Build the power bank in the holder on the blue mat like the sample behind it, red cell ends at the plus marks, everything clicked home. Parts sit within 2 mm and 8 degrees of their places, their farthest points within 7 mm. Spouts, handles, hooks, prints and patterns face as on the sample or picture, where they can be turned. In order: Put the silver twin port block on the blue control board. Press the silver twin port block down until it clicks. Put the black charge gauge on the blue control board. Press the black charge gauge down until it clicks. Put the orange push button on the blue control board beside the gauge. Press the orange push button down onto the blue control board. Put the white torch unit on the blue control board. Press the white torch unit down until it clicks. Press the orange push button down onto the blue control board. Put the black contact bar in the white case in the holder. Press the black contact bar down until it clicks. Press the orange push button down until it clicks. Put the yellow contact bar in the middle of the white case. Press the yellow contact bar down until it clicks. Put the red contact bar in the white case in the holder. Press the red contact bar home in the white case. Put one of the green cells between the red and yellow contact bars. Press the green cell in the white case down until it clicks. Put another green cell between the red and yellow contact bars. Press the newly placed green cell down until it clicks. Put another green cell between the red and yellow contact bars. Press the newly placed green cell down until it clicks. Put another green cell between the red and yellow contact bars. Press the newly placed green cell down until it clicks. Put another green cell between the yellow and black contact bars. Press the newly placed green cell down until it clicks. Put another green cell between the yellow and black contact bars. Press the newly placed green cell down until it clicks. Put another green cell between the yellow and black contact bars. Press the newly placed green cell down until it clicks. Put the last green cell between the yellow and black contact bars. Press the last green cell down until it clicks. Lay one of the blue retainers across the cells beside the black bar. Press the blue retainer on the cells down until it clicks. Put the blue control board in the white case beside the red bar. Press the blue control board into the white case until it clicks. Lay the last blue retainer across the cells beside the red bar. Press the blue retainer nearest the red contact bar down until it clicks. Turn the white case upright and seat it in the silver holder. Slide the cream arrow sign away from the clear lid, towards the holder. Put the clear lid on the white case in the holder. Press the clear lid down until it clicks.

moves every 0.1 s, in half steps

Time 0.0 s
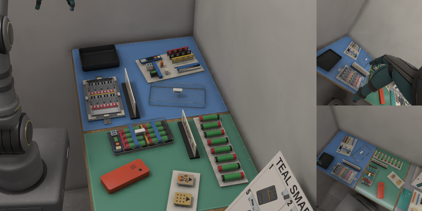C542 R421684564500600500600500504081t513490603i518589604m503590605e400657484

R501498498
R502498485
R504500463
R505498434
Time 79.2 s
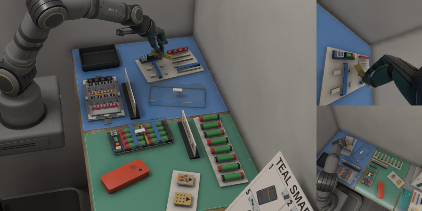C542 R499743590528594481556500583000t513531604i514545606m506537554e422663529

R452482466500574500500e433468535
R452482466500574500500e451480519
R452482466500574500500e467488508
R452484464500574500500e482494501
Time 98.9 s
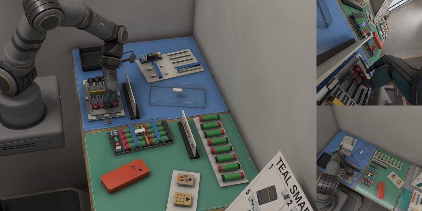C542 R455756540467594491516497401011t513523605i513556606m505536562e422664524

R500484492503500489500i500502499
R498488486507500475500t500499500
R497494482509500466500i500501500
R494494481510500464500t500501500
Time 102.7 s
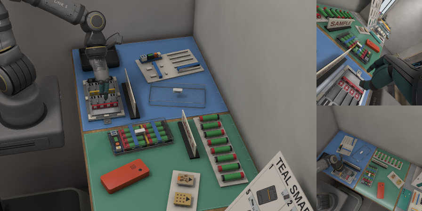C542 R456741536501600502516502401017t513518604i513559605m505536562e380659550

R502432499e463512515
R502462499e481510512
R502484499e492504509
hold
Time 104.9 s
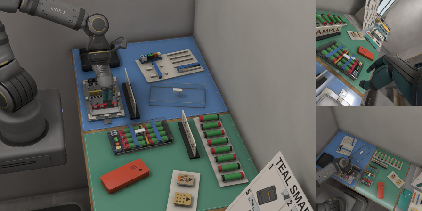C542 R461734514501600502515502401017t513518604i513559605m505536562e381660530

B502436500
B502440500
B501446500
B501455500
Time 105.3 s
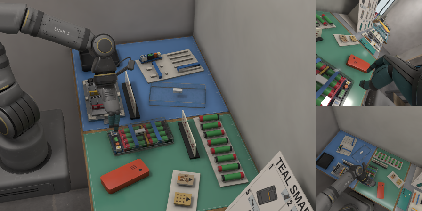C542 R467734489500600502515502401017t513518604i513559605m505536562e386660506

B501467500
B500482500
hold
hold
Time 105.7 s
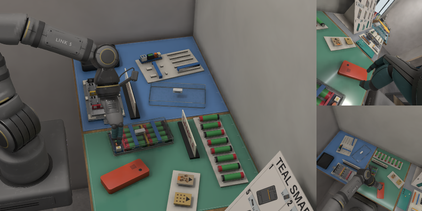C542 R469734480500600502515502401017t513518604i513559605m505536562e388660496

hold
hold
hold
R527504494500484500500t500495500i500506500
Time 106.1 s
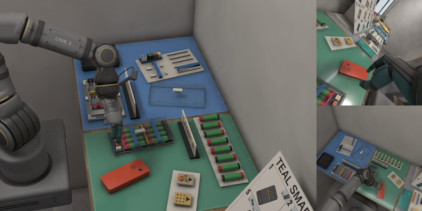C542 R468734481501600502515502401017t513518604i513559605m505536562e388660497

R555510490500468500500t500489500i500512500
R590514486500448500500t500484500i500516500e560480463
R609518482500438500500t500483500i500516500e576478446
R621520480500430500500i500511500e588480432
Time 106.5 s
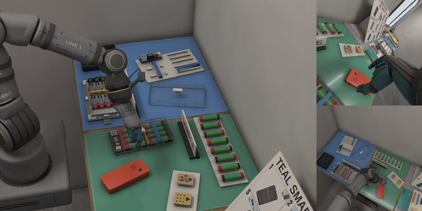C542 R482736478499600502542502409040t513503605i513576605m505536562e398657491

R625522479499428498500
R625520479499426498500
R625520479499426498500
R625520479499426498500e591524400
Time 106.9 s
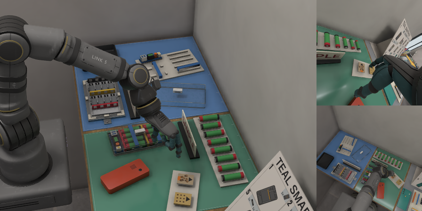C542 R504740475498600501577502437050t513497604i513582605m505536562e415656474

R625520479501426498500
R626522481501426496500
R625522479501428496500
R625520477499428496500
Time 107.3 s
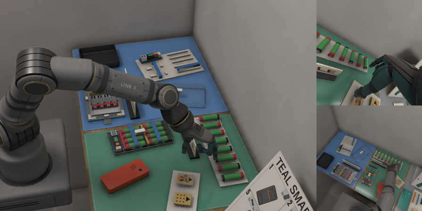C542 R524744472498600501596502473050t513497604i513582605m505536562e432665456

R623520478499430496500
R601526480499442496500
R573532485501458498500
R539528490501476498500
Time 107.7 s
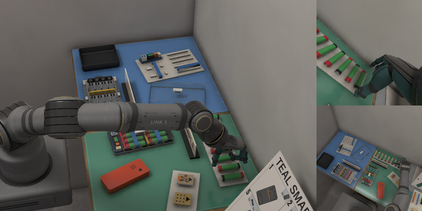C542 R546749468499600500599501516050t513497604i513582605m505536562e446685442

R517518495
R504510501
hold
hold
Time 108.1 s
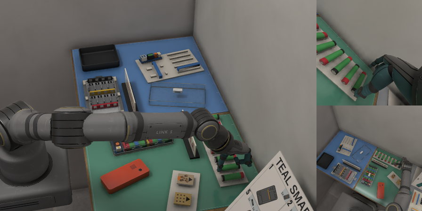C542 R548752468500600501598500520050t513497604i513582605m505536562e448689441

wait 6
R498498501
hold
hold
hold
R501502496
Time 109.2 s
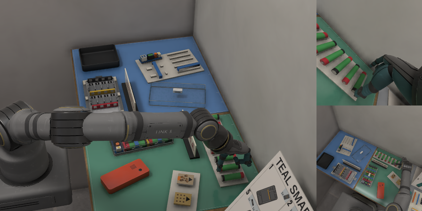C542 R547751468500600501598500520050t513497604i513582605m505536562e448688441

R500506492498498501500
R500514492
R499522496
R499524498
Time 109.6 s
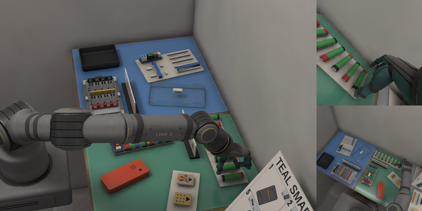C542 R547754467500600500598500521050t513497604i513582605m505536562e448689440

R500522500t500503500i500497500
R500516500t500509500i500491500
R501512502t500507500i500494500
Rt500505500i500495500m500500499
